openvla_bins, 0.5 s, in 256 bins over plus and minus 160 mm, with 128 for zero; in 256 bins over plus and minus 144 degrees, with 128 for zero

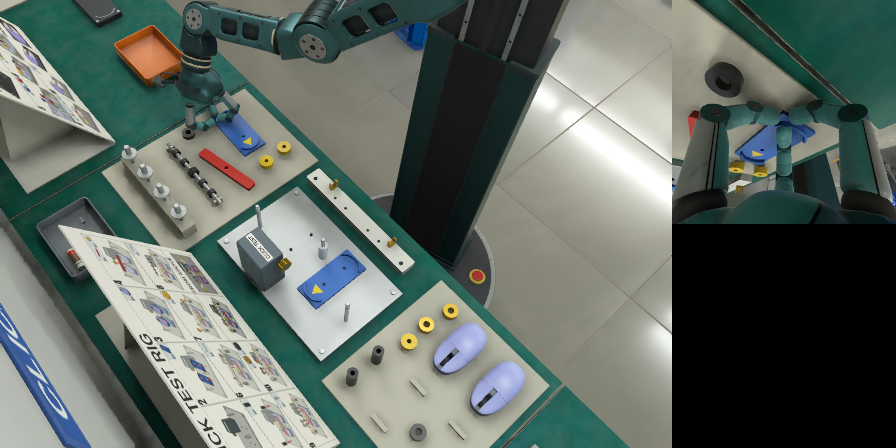R -266 -230 1341, 16 53 84, 64 -70 32, 11, tips 0 -14 136, 13 8 137, -11 6 135. Base. Camera 1051, 3 -50 -86

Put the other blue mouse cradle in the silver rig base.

129 119 113 128 128 128 0 128 127 129 130 129 130 125 129 130 128 128 128
